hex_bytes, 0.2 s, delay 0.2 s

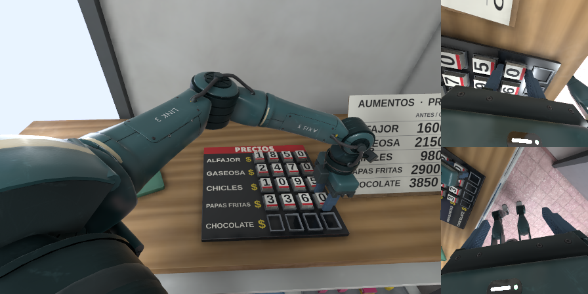R 335 234 113, 0 100 0, 76 0 -64, 110. L 276 475 351, 1 100 -1, 4 -1 -100, 46. Base. Head 40 40. Camera 507, 0 64 77, 100 0 0

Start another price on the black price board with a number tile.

8008008008008008000008037FF757800800800957800800800800800
